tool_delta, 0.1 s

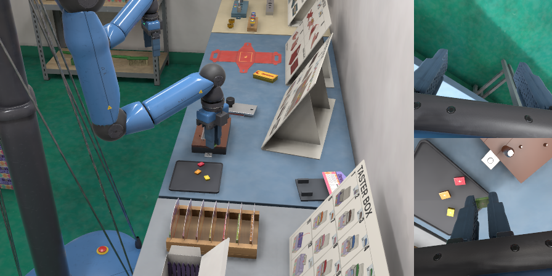R 10 885 1364, 0 100 0, 68 0 73, 18. L -228 831 1972, 0 100 0, -40 0 92, 94. Base. Camera 965, -1 54 84, 100 1 0

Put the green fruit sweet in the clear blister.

R516521494500501518497 L500500500 B500500500
